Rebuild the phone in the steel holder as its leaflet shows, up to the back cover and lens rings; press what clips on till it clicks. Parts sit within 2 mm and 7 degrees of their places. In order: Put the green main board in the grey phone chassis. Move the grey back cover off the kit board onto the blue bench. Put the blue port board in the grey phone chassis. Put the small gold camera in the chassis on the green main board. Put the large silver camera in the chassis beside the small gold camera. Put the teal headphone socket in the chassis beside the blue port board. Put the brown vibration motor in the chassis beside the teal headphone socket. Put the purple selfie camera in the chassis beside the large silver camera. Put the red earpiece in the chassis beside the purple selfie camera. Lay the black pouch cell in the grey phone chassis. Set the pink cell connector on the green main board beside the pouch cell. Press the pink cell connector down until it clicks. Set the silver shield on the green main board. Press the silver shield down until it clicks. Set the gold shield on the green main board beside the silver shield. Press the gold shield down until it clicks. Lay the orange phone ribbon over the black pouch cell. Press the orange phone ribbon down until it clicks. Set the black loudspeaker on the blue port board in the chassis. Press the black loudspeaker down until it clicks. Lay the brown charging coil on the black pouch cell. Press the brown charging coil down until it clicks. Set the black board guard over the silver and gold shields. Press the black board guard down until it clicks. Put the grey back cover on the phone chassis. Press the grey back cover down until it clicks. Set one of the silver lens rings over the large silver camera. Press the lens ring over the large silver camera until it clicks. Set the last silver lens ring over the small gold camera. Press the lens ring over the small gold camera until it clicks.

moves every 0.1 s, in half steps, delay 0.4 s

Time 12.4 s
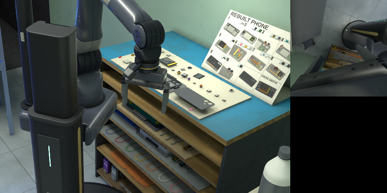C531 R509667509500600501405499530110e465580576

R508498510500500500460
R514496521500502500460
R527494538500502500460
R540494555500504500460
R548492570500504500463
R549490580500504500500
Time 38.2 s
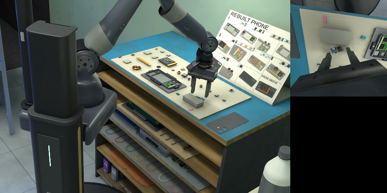C531 R569717619499600500413500548051e510599606

R500506500
R500502500
hold
R497500500500500500489
hold
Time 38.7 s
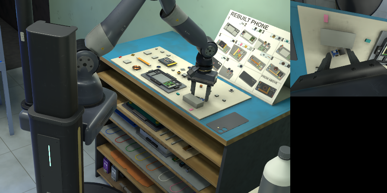C531 R569721617500600500411500545051e513601606

hold
hold
R500500500
hold
hold
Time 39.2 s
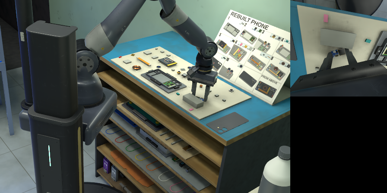C531 R569721617500600500411500545042e513601606

R500494500
R500486500500500500492
R497472500
R497460500
R493458505500506500500
R488464511500514500500
R478478518500524500500
R472488526500532500500
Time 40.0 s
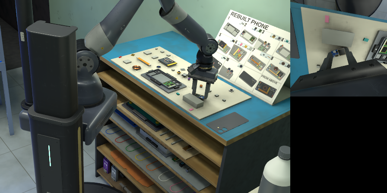C531 R569717617500600500411500545042e511599606

R469494529500536500500
R468498530500536500500
R468500530500538500500
R466500529500538500500
R467498527500536500500
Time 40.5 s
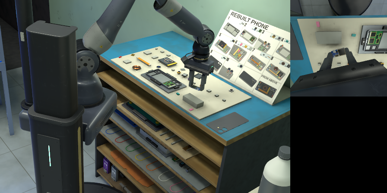C531 R564711622500600500422500562042e505595607

R469498529501536501500
R469500529501536501500
R469500529500538500500
R468498530500536500500
R466498529500536500500
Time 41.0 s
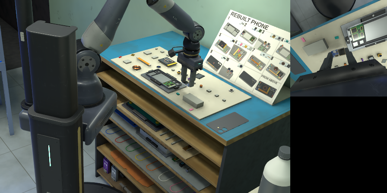C531 R556710630500600499448500585042e500592610

R467500527500538500500
R469500529500538500500
R469500529503536500500
R467500527503536500500
R469498529500536500500
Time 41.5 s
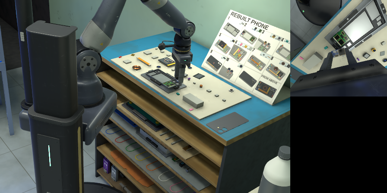C531 R547710638500600499480501598042e495590613

R468498530500538500500
R467500527500538500500
R467500527500536500500
R469500529501536501500
R469500529501538501500
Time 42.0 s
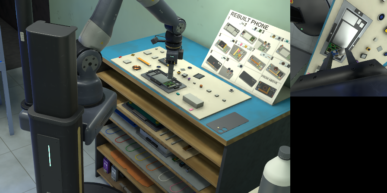C531 R539710646500600500515500599042e491589616

R469502529500538500500
R469504529500536500500
R469510529500536500500
R469516529500536500500
R470518527501534501500
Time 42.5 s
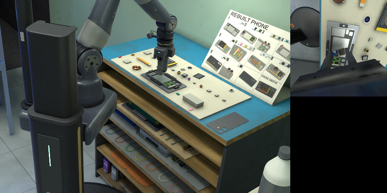C531 R530711654500600500549500587042e487588620

R474516523501530501500
R482512514500522500500
R490506508500510500500
R496502502500504500500
hold
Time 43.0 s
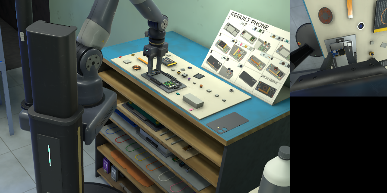C531 R522714661500600500574501567042e485589625

R499500499
R500500500
R500500500
R500500500500500500528
R501500499
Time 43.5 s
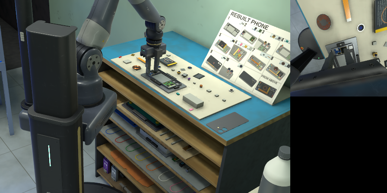C531 R520716663500600499579501561034e485590627

R503500500
R503500500500502500500
hold
hold
hold
hold
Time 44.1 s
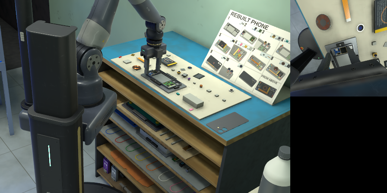C531 R521716663500600499580501561058e485590627

R499504499
R499508499
R501508499
R501504499
R497500497
R496500496
R494500495
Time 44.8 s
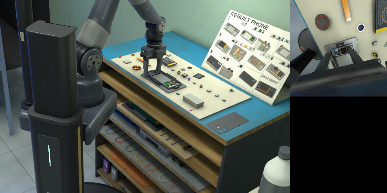C531 R521717663500600499580501560062e486590628

R493500493
R493498493
R494498495
R494500495
R496500496
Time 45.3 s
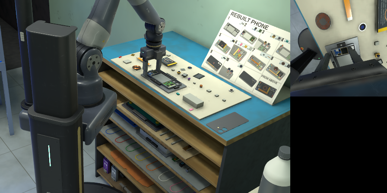C531 R520718662500600499580501560062e486590628

R497498497
hold
R499494499
R500488500
R509488502
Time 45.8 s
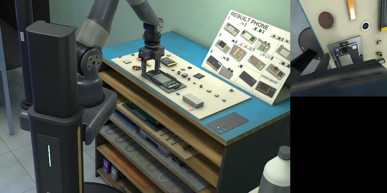C531 R518718661500600499580501560062e485590627

R516490503
R513494504
R507496504
hold
hold
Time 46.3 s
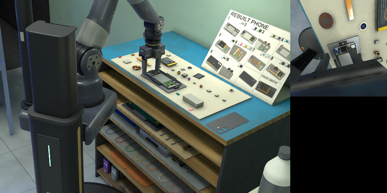C531 R519716661500600499580501560062e484589626

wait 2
R513494501500500500460
R530488506500500500460
R555488514501500499462
R575490519
R588494522
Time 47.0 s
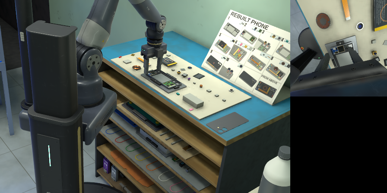C531 R521715662500600499580501560062e485589626

R589500524
R580504521
R570506518
R546506512
R522504506
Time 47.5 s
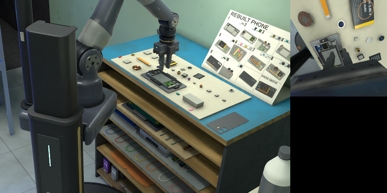C531 R537713666500600500580500560023e492593628

R507502501
R503500500
hold
hold
R497506500
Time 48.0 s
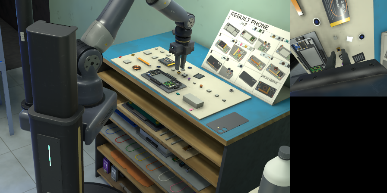C531 R552714671500600500580500560021e501601631

R494514500
R494520500
R496518502
R497514500
R499506499
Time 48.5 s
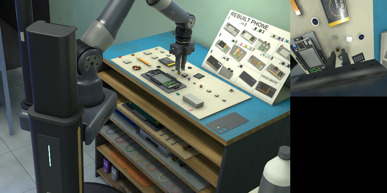C531 R553716671500600500580500560021e502601632

R499502499
R499500499499500501489
hold
hold
hold
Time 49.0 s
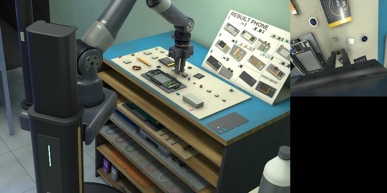C531 R552719671500600500580500560021e503603633

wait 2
R500492500
R500484497501500499495
R495476485
R490472467
R481478440
R475488421
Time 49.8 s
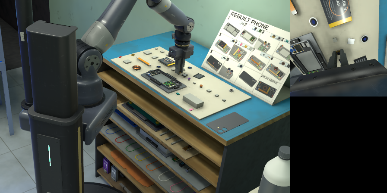C531 R552719671499600499580501560012e503603633

R473498414
R475506421
R483510447499498501500
R492510474
R497508489
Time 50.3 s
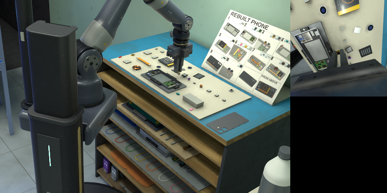C531 R548714659500600500580500560012e498596625

hold
R500500497
hold
R499500499
hold
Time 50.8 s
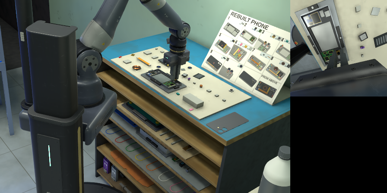C531 R545716647500600500579501561012e497593620

hold
R500502500
R500504500
R500502500500502500500
R499500499500502500510
R499500499500500500509
hold
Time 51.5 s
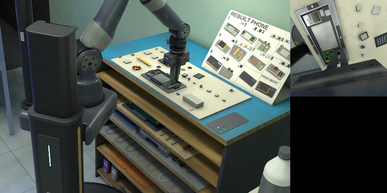C531 R545716647500600499579501561012e497593620

hold
hold
hold
R501492499500500500503
R507486498
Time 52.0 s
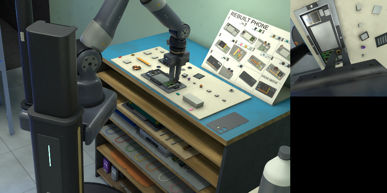C531 R545717647499600499580501560021e498593620

R531478496
R556474491
R579480487
R593490484
R600498482
R601500483
R600500482
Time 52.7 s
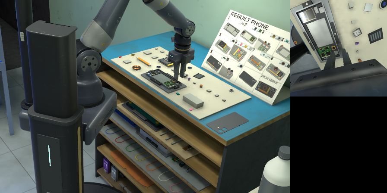C531 R551713646499600499580501560024e499594618

R598500484
R598504484
R597510485
R593516484
R583518486
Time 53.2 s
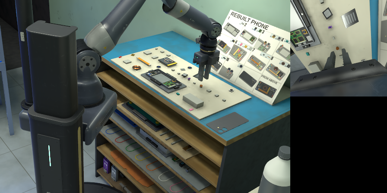C531 R578712642499600499580501560024e514604617

R555514490
R528508496
R510502498
R504502498
hold
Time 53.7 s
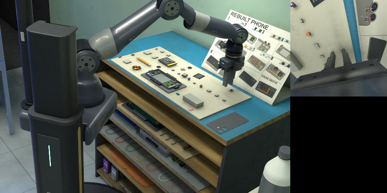C531 R604715637499600499580501560024e529623616

hold
R497496500501500499500
hold
hold
R497500500500494500500
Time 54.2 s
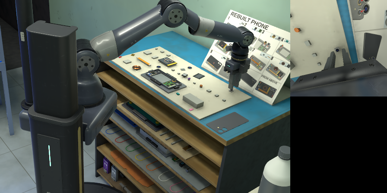C531 R608717637499600499580501560024e532628616

R496500499500488500500
R493500499499480499500
R493502499499474499500
R494510500500476500500
R496518499500484500500
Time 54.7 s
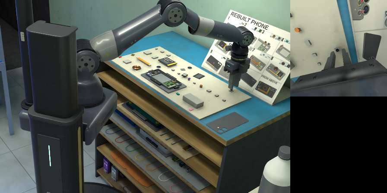C531 R608716637500600500579500562024e532627616

R496516499
R497510500500498500500
hold
R499502499
hold
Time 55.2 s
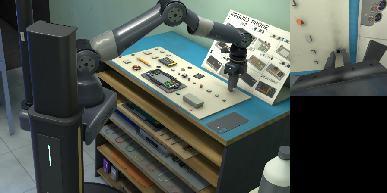C531 R607719637500600499566500575024e531627616

R497502500
hold
hold
R499498499500500500489
hold
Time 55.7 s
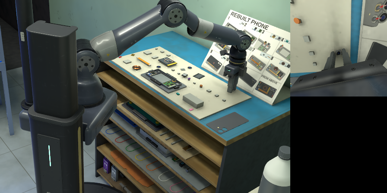C531 R607721637500600499565501576024e532628616

hold
hold
hold
hold
R497492500
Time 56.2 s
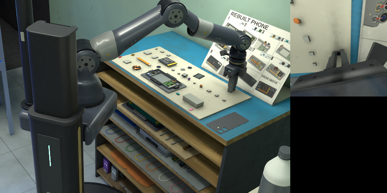C531 R607721637500600499565501576016e532628616

R494484500500500500493
R479472503500502500500
R459462504500504500500
R432460506500508500500
R411466509500510500500
R403478509500510500500
R401488508500510500500
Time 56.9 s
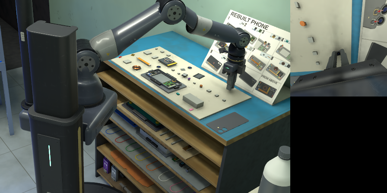C531 R604717637500600499566501575015e530625616

R400496509501510501500
R400498509501510501500
R400504509500510500500
R401508508499510501500
R406516509500510503500
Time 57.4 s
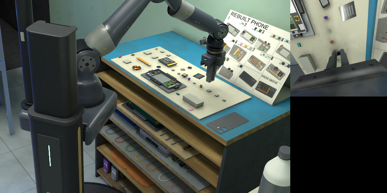C531 R580711639500600499572500569015e515606616

R420520508501510501500
R448516504
R473510503500502500500
R489506501
hold
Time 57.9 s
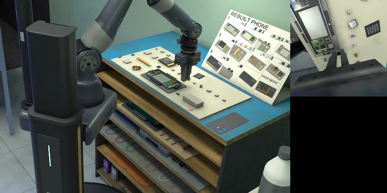C531 R554714642500600500578500562015e502595617

hold
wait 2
R499502499
R499504499
hold
R500500500500500500510
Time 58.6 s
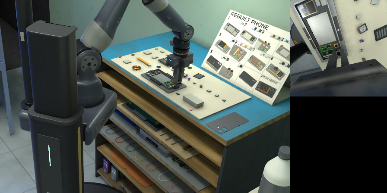C531 R548716643500600500580500560015e499593618

R500500500500500500509
hold
hold
hold
hold
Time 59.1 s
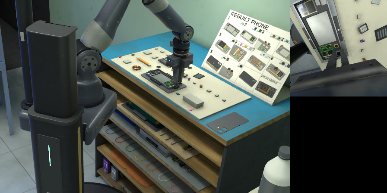C531 R548717643500600500580500560020e499594618

R497494500
R499490501500500500476
hold
hold
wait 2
R499498499
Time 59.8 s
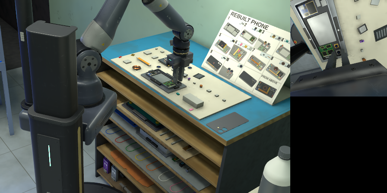C531 R548716643500600500580500560013e499593618

hold
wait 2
R499504499
R499506499
R500506500
R500504500
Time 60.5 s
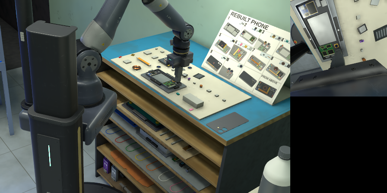C531 R548715643500600500580501560000e498593618

R499502499
R498500496
hold
R498500496
hold
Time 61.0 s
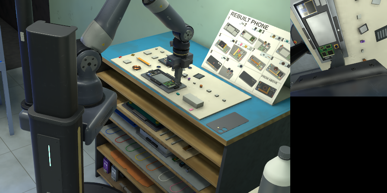C531 R548717643500600500580501560000e499594618

hold
R500500503
R500500506
R500500506
R500500506
R500500506
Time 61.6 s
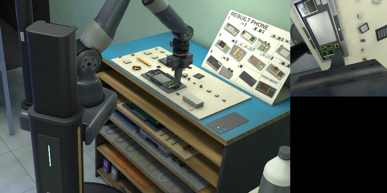C531 R548717642500600500580500560000e499593618

hold
R499494501
R499488499500500500528
R504486493
R508488488
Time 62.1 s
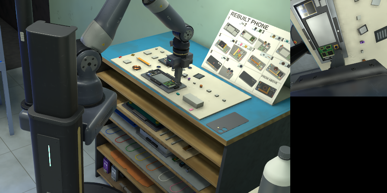C531 R548717643500600500580501560000e499594618

R508488491
R504490496
R500494497
hold
hold
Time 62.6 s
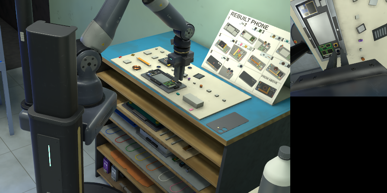C531 R549714642500600500580501560018e498593617

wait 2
R499500501
R493502505
R489504506
R492508506
R497512503
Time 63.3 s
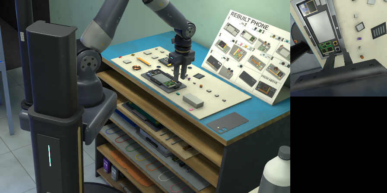C531 R549713642500600500580501560028e498592616

R500510500
hold
hold
R499498499500500500472
hold
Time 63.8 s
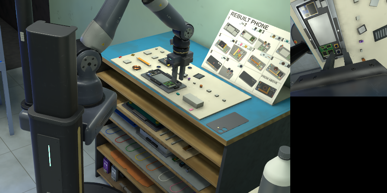C531 R548715643500600499580501560028e498593618

hold
hold
hold
hold
hold
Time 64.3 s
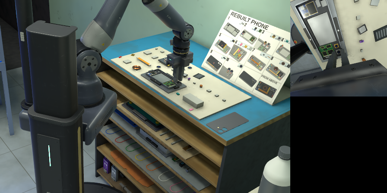C531 R548715643500600499580501560012e499593618

hold
R500502500
R500506500
R499506499
R499504499
R499502499
R500500497
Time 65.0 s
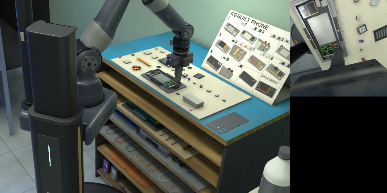C531 R548716643500600499580501560000e499593618

R500500494
hold
hold
hold
R499500501
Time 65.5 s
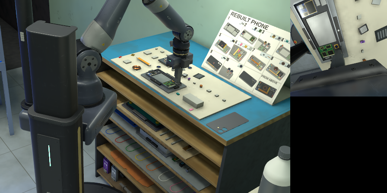C531 R548717643499600499580501560000e499594618

R499500504
R499500507
R500500508
hold
R499498501
R497494500
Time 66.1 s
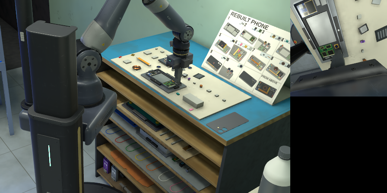C531 R548717643499600499580501560000e499594618

R499488499500500500528
R504486493
R509488487
R507490490
R504490496
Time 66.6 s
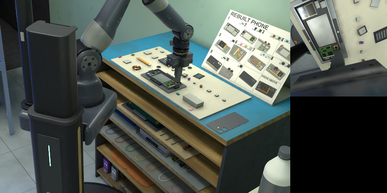C531 R548716644500600499580501560000e499594618

hold
hold
R499498499
hold
hold
